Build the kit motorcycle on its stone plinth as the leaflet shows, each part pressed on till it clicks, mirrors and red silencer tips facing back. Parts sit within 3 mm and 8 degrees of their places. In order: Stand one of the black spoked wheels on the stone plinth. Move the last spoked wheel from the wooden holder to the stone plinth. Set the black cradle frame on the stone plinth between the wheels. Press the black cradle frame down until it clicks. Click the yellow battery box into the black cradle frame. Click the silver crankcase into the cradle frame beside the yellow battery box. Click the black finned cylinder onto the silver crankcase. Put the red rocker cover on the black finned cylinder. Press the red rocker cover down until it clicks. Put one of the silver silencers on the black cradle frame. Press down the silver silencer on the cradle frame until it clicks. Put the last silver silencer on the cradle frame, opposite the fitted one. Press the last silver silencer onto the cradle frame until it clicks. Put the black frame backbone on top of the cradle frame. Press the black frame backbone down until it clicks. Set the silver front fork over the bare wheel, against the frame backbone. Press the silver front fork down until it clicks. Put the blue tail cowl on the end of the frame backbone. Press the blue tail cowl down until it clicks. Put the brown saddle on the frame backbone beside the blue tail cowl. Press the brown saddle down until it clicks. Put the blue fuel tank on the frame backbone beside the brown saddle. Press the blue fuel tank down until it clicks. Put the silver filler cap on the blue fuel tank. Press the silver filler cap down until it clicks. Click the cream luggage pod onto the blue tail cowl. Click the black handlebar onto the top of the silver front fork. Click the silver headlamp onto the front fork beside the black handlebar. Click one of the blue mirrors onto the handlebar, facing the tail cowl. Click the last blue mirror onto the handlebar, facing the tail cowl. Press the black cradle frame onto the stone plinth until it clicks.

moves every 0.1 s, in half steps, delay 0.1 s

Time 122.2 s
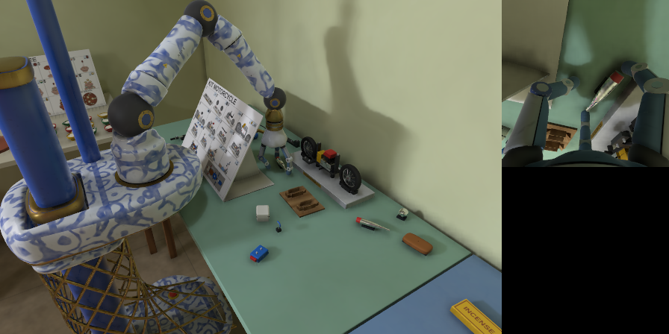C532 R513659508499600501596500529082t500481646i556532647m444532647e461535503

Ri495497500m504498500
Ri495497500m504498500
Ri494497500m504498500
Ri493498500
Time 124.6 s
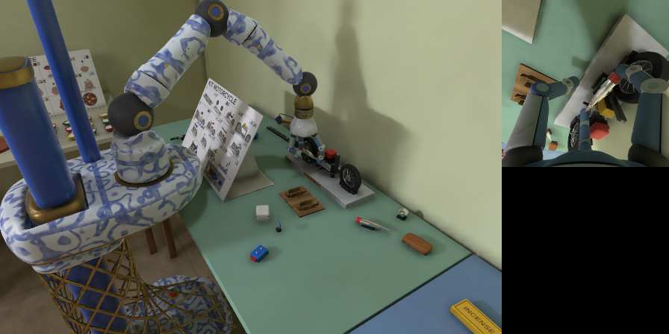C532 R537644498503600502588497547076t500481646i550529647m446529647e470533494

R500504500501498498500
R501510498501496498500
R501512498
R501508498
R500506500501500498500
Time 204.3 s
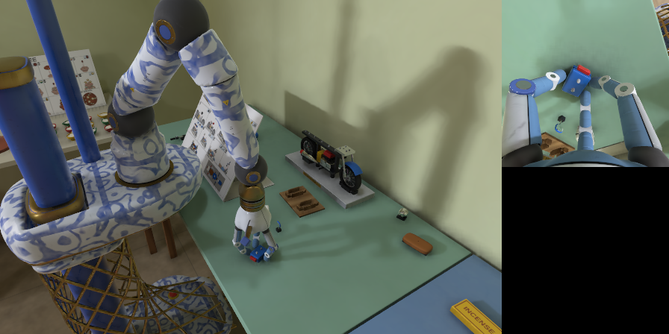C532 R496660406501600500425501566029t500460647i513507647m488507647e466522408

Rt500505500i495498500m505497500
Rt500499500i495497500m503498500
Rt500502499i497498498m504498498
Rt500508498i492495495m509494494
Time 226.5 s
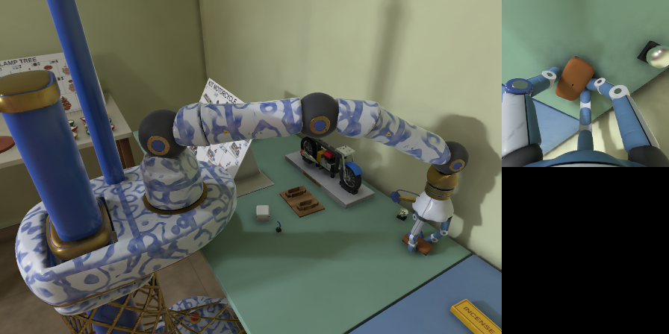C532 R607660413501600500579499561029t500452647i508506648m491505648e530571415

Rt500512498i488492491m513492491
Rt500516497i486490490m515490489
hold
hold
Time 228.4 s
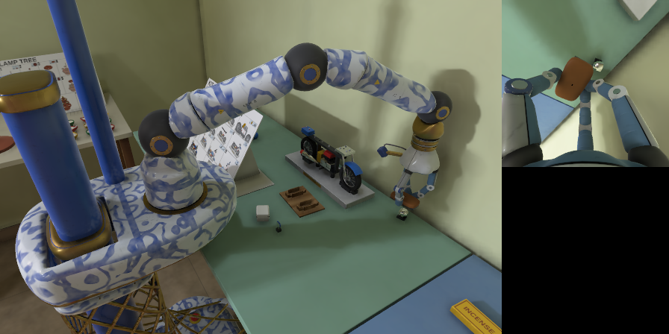C532 R600634433501600500583499556024t500453646i505504646m493504646e524548424

R475420568499506502500
R483442550
R487464532502502501500m511489491
R496484514
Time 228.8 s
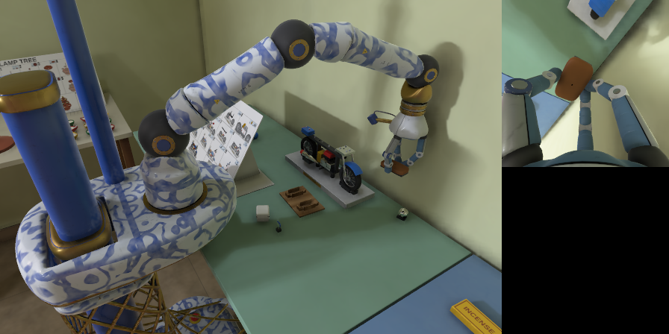C532 R595619446501600499584500554025t500453646i506503646m494504646e518538431

R498494504
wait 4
Ri491490493m511489492
hold
hold
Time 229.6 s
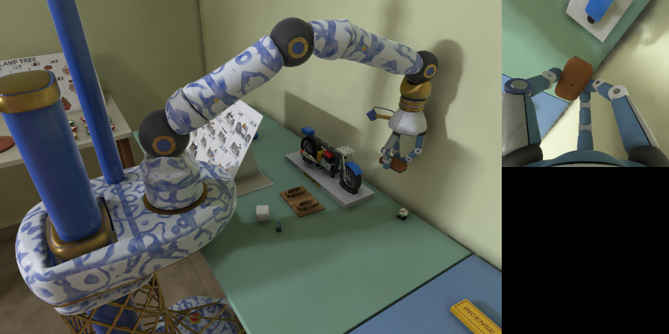C532 R595618447501600500585500553025t500453646i506503645m493503645e517537431

B500502500
B498509500
B495519500
B492528500
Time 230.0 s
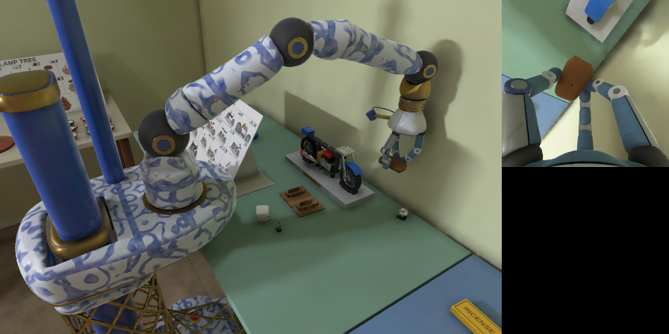C532 R594618448500600500585500553025t500453646i506503645m494503646e514537434

B490536500
Ri492490493m510489492 B489541500
B488544499
B488544499
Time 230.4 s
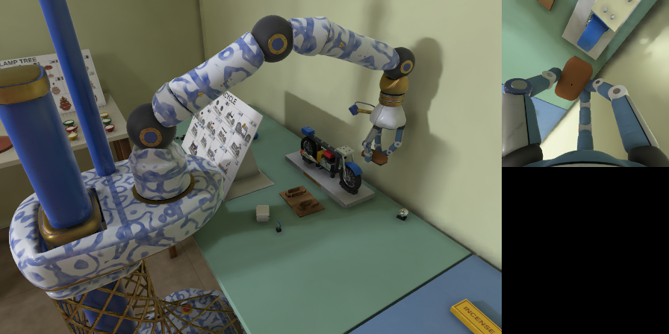C532 R582618460501600500585500553025t500453646i506503645m494503646e503537446

B489541500
B491535500
B493528500
B495519500
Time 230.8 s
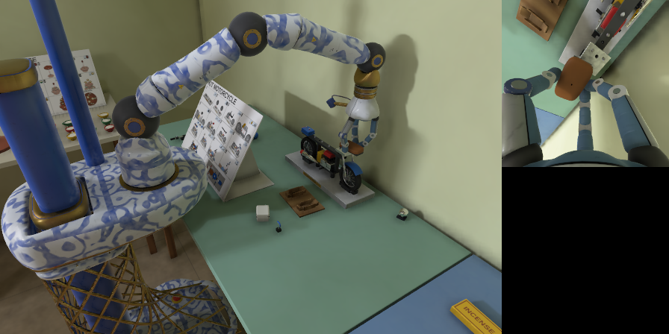C532 R571618472501600500585500553025t500452646i506503645m494503646e492537457

Ri492490494m509489493
hold
hold
hold
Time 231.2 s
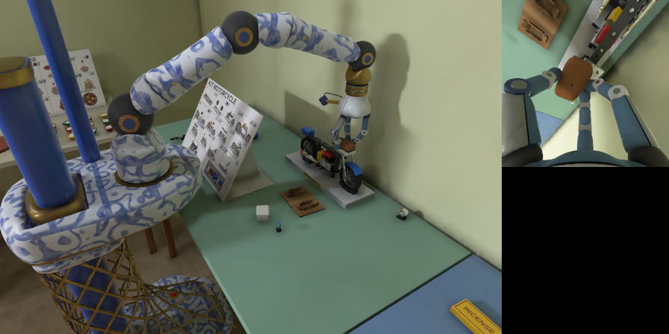C532 R568618474501600500585500553025t500452646i506503646m493503646e490537459

hold
hold
hold
hold
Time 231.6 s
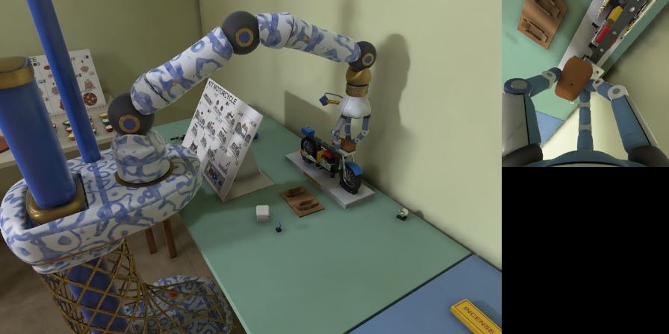C532 R568618474501600500585500553025t500452646i506503646m493503646e490537459

R495500515500502500500
R487500536
R474500570500504500500
R464500596498508499500i493490494m508488493
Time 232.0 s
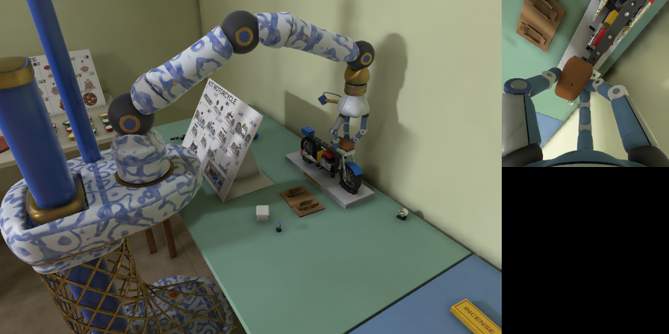C532 R567618478500600500585500552025t500452646i506503646m493503646e490536460

R458508613498510499500
R458514613500510500500
R466526592
R476532564500504500500
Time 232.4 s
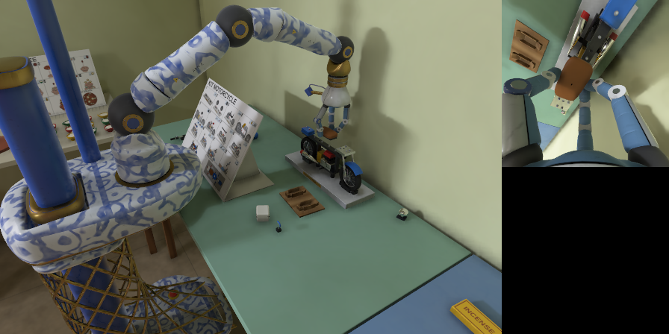C532 R558620502501600499589500546025t500452646i506502646m493503646e485536474

R489532532
R495524511
hold
R500504500
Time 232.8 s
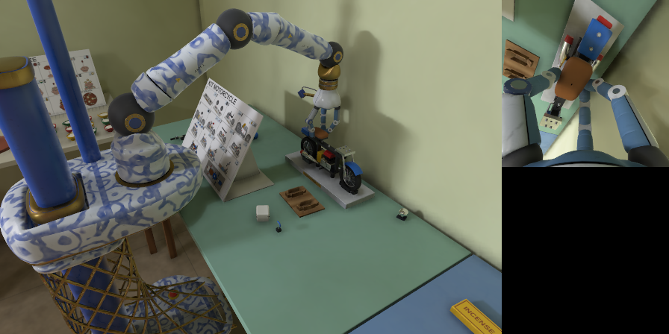C532 R556626508501600499589500545025t500452646i506502646m493502646e485538476

hold
hold
R503500499500502500500
R504502500499502502500
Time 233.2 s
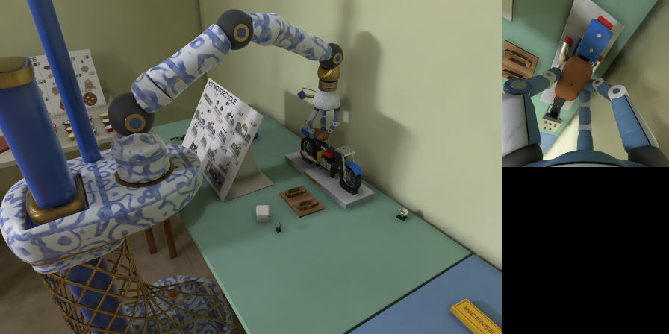C532 R556627508501600499589500545025t500452646i506502646m493503646e485538476

R504504500
R503506499
R500504500
hold
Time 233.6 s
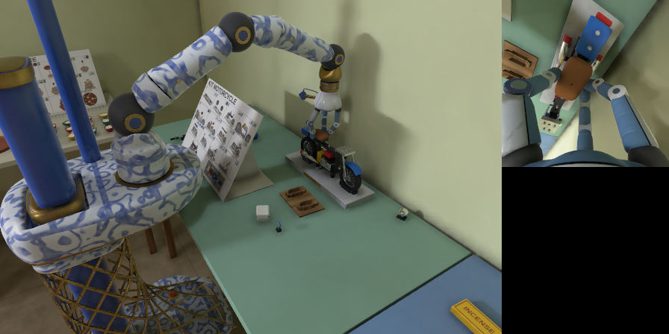C532 R556628508500600498590501545025t500452646i506502646m493502646e486540477

hold
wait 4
R499498502
hold
hold
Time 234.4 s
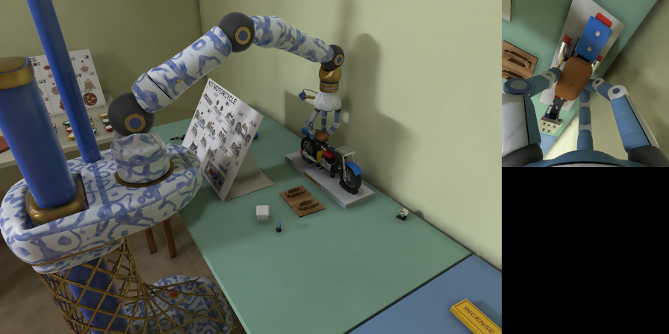C532 R556628508500600498590501545025t500452646i506502646m493502646e486540477

hold
R501502498
R499504497
R499506497
R501506498
R500506500
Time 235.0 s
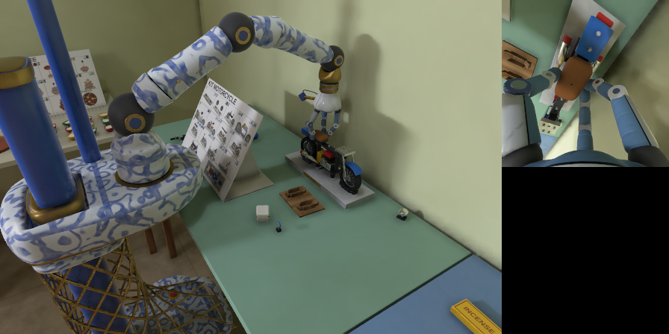C532 R556629508500600498590501545025t500452646i506502646m493502646e487540477

R500506500
hold
hold
R500504500t500513498i495493496m507493495
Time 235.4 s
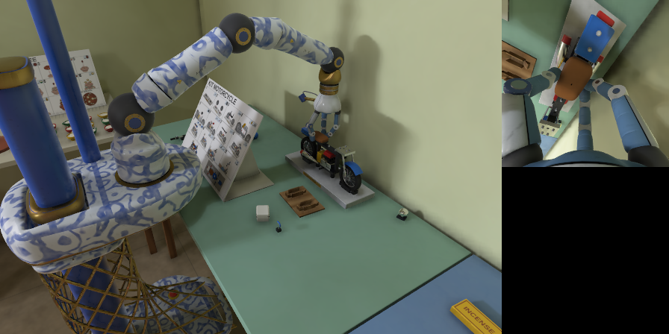C532 R556630508500600498590501545025t500452646i506502646m494503646e487540477

Rt500504500i498497499m502497499
Rt500499500i501500500m499500500
R501502498t500499500i501501500m499501500
R499500497t500499500i502501500m498501500
R498498499t500498500i502501500m497501500
R500490500t500495500i507504500m493503500
R500482500t500489500i519511500m481511500
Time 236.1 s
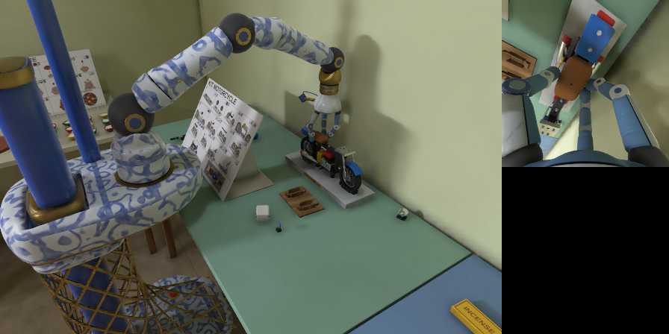C532 R556630508500600498590501545030t500449647i508504646m492504646e487540477

R500470500t500486500i526515500m475515500
R500462500t500483500i530518500m470518500
R500472500t500487500i526516500m474516500
hold
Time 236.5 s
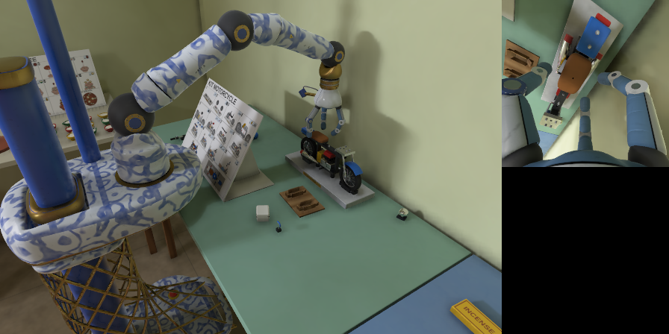C532 R556623508500600498590501545083t500432647i535520647m465520647e485538476

Rt500498500
Rt500502500
Rt500513500i497498500m503498500
R498500499t500515500i495497500m505497500
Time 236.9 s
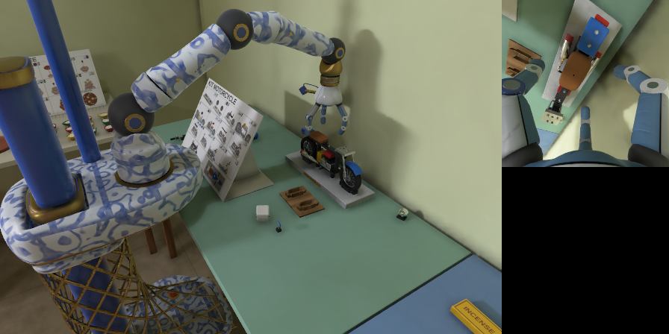C532 R556623508500600498590501545105t500429647i547528646m452528646e485538476

hold
R496500498t500507500i495497500m505497500
Ri495497500m505497500
R496498498t500503500
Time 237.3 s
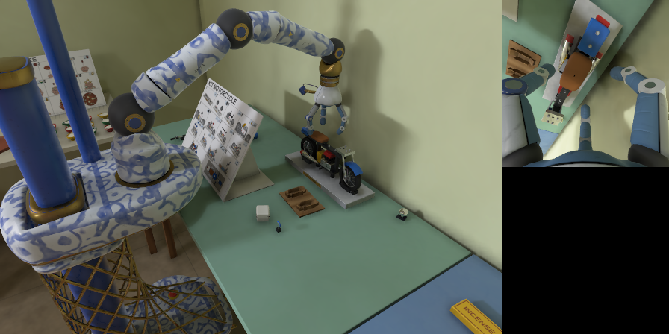C532 R556623508500600498590501545086t500443647i542524646m458524646e485537476

Rt500504500i496497500m504498500
R496500498t500505500i496498500m504498500
Rt500505500i496498500m504498500
R496500498502498501500t500505500i496498500m504497500
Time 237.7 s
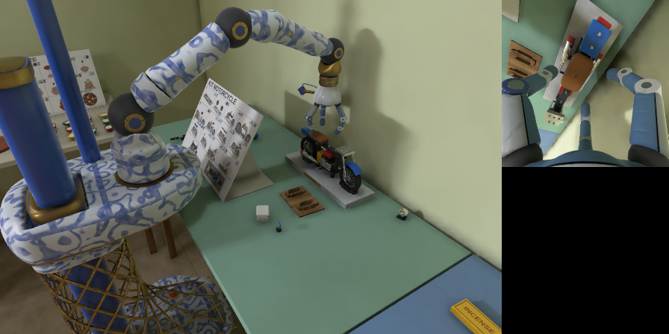C532 R555623507500600498590501545076t500448647i537521646m463522646e485537476

Rt500505500i496498500m504497500
R496498498t500505500i496498500m504498500
R496500498t500505500i496498500m504498500
R496500498t500505500i496498500m504498500
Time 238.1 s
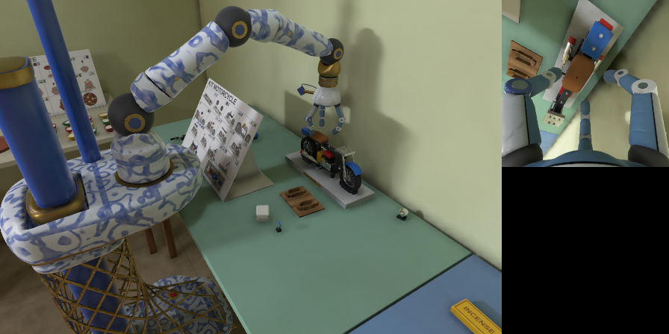C532 R555623507500600499589501545067t500453647i533520646m466519646e485536475

R497500496t500505500i496497500m504498500
R497500496t500505500i496497500m504498500
R496500498t500505500i496498500m504498500
Rt500505500i496498500m504498500
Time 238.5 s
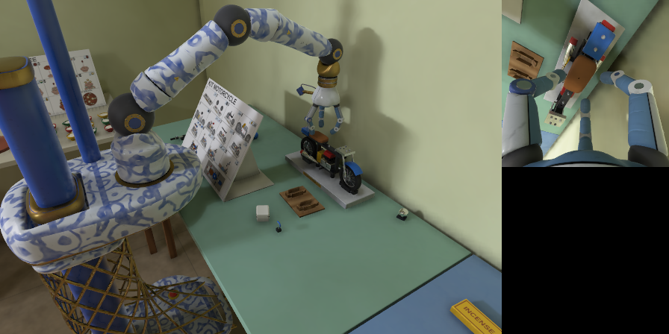C532 R554623507500600499589501545055t500460647i528516646m471517646e484535475

R498500499501498498500t500506500i496498500m504498500
R496500498t500506500i496498500m504498500
Rt500506500i496498500m504497500
R496498498502500501500t500506500i496498500m504497500
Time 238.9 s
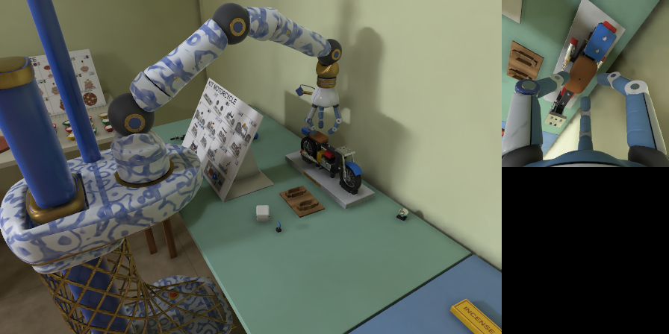C532 R553623507500600500589500546044t500467647i524514646m476514646e483534475

R496500498t500506500i496498500m504497500
R496500498t500506500i496498500m504498500
R496500498t500506500i496497500m504498500
R496500498t500506500i496497500m504498500
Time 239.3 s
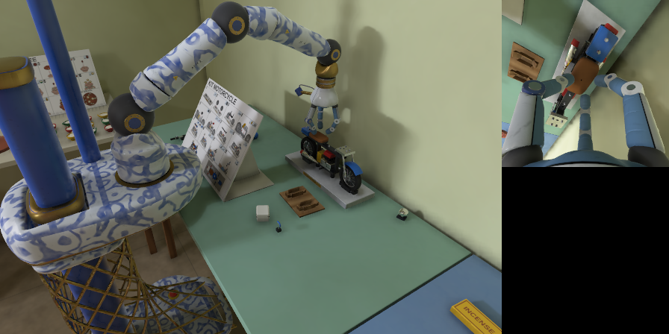C532 R553623506500600500589500546033t500473647i520512646m480512646e483533474

Rt500506500i496497500m504498500
R496500498t500506500i496498500m504498500
R496500498500498500500t500506500i496498500m504498500
Rt500506500i496498500m504497500
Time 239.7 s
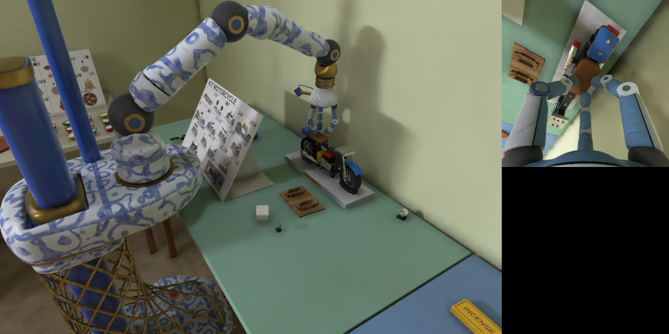C532 R552623506500600500589500546022t500480647i516509646m484509647e483533474

R496500498t500506500i496498500m504497500
R496500498t500506500i496497500m504497500
R496498498502500501500t500506500i496497500m504498500
Rt500506500i496497500m505498500
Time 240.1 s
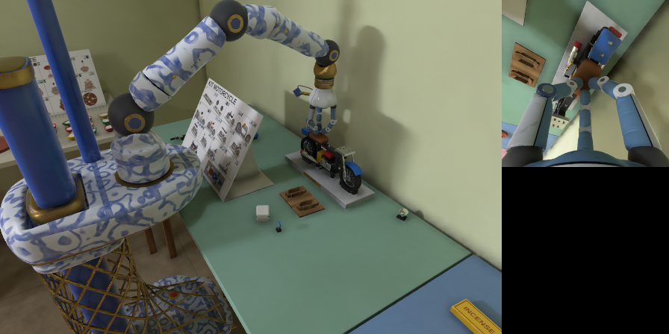C532 R551623506500600500588500547009t500488647i511506647m489506647e482532473

Rt500506500i495498500m505498500
Rt500505500i495498500m505497500
Rt500502499i497498499m503498499
R500502500t500506497i494496497m506496497
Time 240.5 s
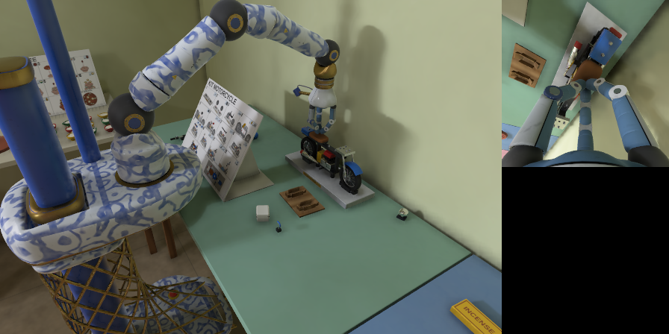C532 R551623506500600501588500547000t500493648i508505647m493505647e482532473

R498506499498500499500i494496496m506496496
R499510497497498501500
R498514499
R501516498498500499500
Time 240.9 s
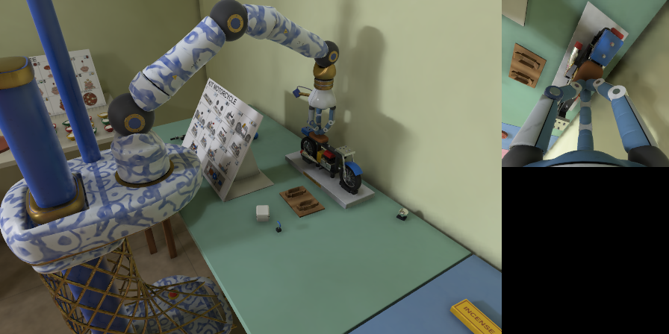C532 R551625505499600500588501548000t500494647i507504647m494504647e483533474

R500516500t500511495i488493493m511493493
R501520498t500521487i475486481m524485481
R501524498t500530478i465480467m534479467
R501526498t500530477i465479466m535479466
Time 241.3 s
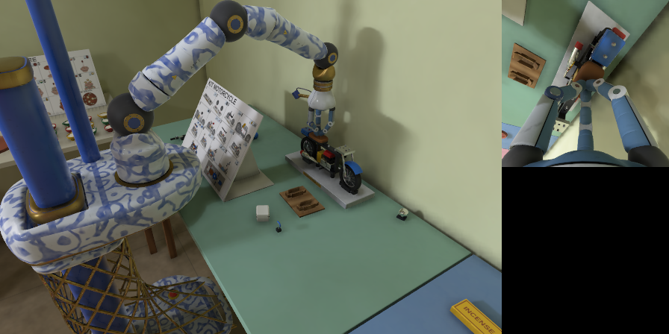C532 R551625506500600500588500547000t500495647i506504646m494504646e483533474

hold
hold
Rt500529478m534479467
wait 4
R503524499
R503526499
hold
hold
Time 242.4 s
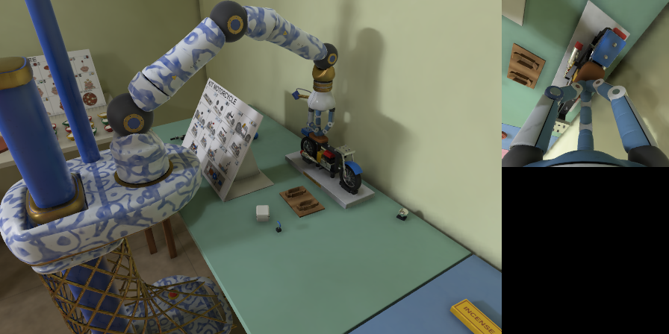C532 R551626506500600500588500547000t500496646i505504646m495504646e483533474

hold
R502518496t500526482i470482473m530481473
R502510496t500524484i472483476m528483476
R501502498t500522486i474484479m525484479
R501492498t500520487i476485481m524485481
R501482498t500520488i477486482m523485482
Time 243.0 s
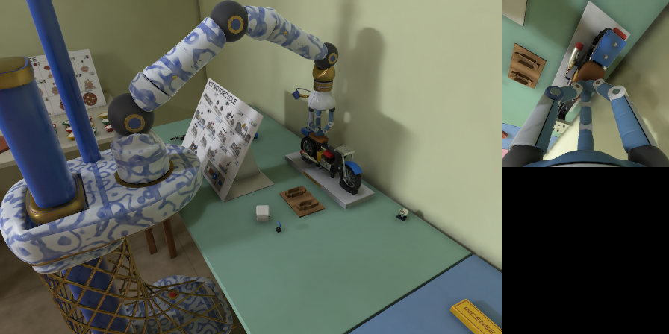C532 R551625506500600499588501547000t500495646i506504646m495504646e483533474

R501474498t500519488i477486483m522486483
R499474502500502500500t500519489i478487484
R493480506500506500500t500518489m521487484
R476486522500518500500i479487484
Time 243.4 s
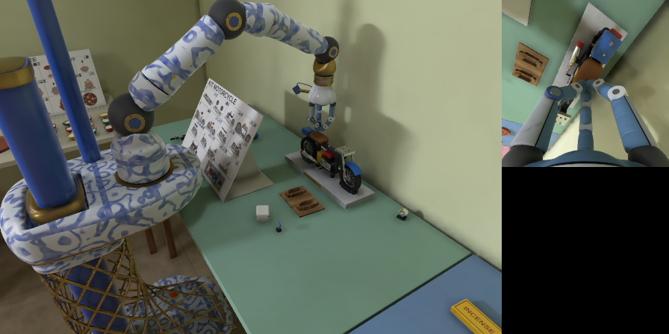C532 R550620506500600499589500546000t500495647i506504646m495504646e481530474

R459492540502534501500
R438508561503552499500
R421526578503568499500t500512493i486491491m514491491
R412538589502576501500t500505497i495497497m505496497
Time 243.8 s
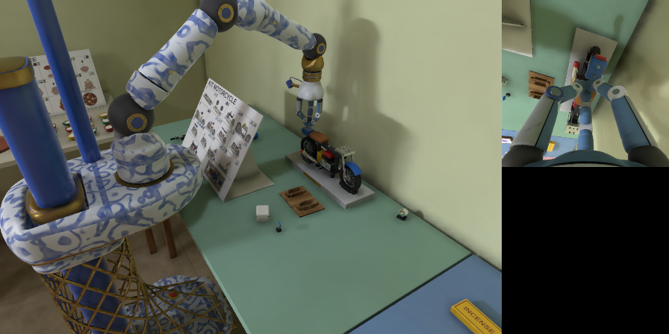C532 R538622518500600501599500512000t500495647i506504646m495504646e474526480

R409542590500580500500t500503498i496498498m504497498
R409546590500580500500m504498498
R409546590502580501500
R409546590502580501500
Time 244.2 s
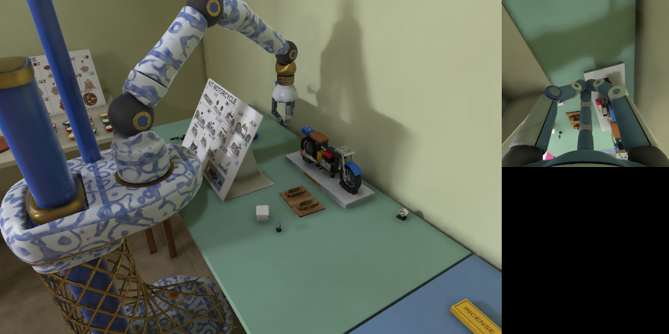C532 R519631537500600501590500456000t500493647i507504647m494505647e464527494

R409546590500582500500
R410546588500578500500
R417546583502574501500
R431542567502562501500
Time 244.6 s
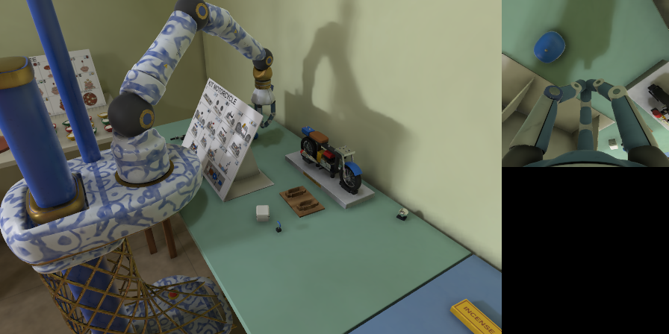C532 R500641555500600501552501415000t500494647i507504647m494505647e452534507

R448538550502546501500
R470528530502526501500
R487518514500512500500
hold
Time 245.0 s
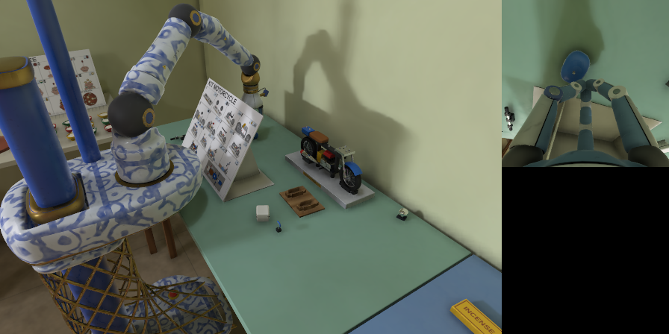C532 R493648562499600501531501405000t500494647i507504647m494505647e448539513

hold
hold
R500500500t500493499i506504500m494503500
Ri505503500
Rt500493499i505503500
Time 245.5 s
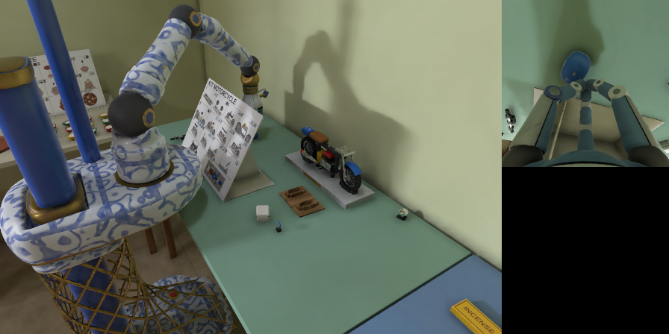C532 R493648562500600501531501405000t500493647i507505647m493505647e448539513

Rt500489502i505503500m495503500
Rt500488503i504502500m496502500
Rt500488503i503501500m497501500
Rt500489502
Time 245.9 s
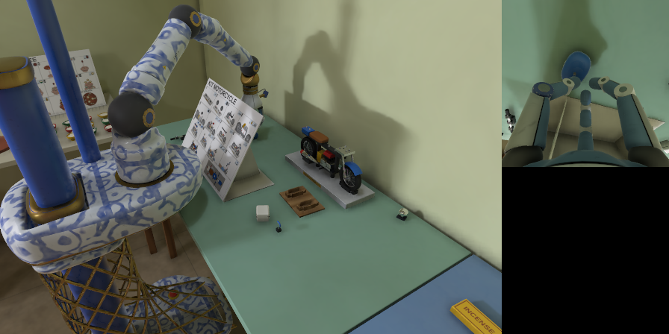C532 R493648562500600501531501405020t500478648i514509647m486509647e448539513

Rt500489501
Rt500490501
Rt500490500
Rt500490500
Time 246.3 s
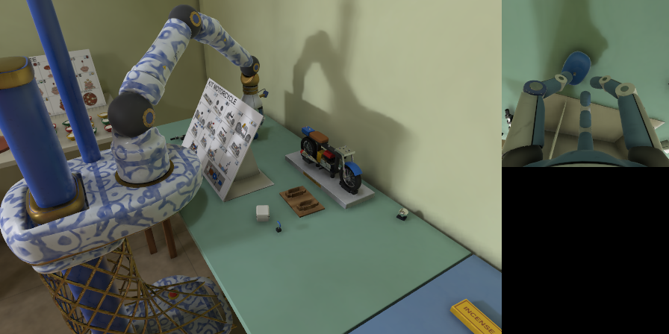C532 R493648562499600501531501405030t500465650i515509647m485509647e448539513

Rt500490500
Rt500495497
Rt500490499
Rt500489499
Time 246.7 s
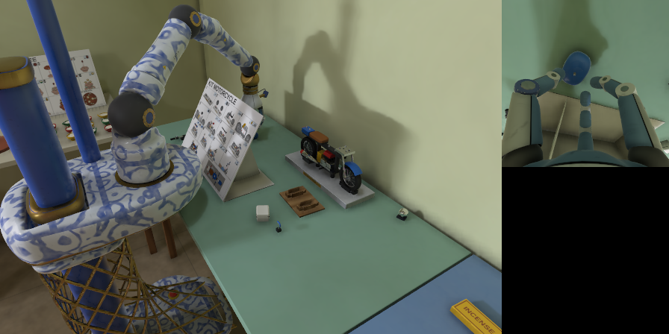C532 R493648562499600501531501405036t500456649i515509647m485509647e448539513

Rt500486499
Rt500489498
hold
hold
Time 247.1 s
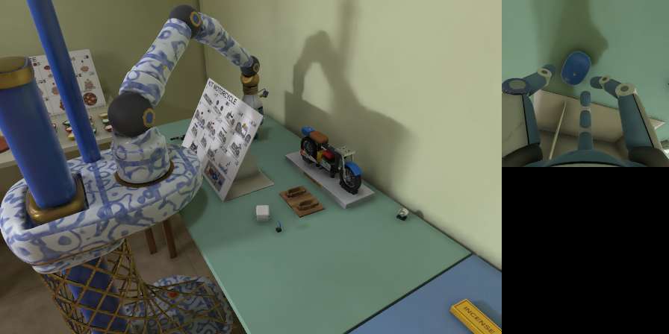C532 R493648562499600501531501405046t500440647i515509647m485509647e448539513

hold
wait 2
R499510497500502500500t500499500
R500524496
R500542496500502500500
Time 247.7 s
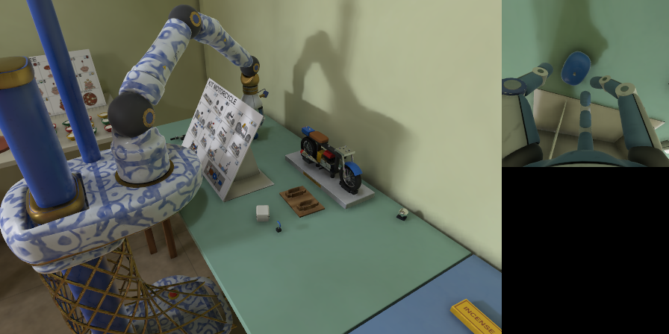C532 R493648562500600501530501405048t500439647i515509647m485509647e448539513

R502550496
R501542498
R500526500
R500510500
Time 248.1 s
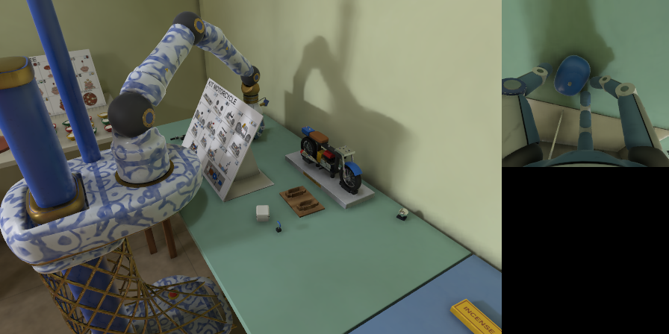C532 R493658562499600501530501404048t500438647i515509647m485509647e450545516

hold
hold
hold
Rt500510500i495497500m505497500
hold
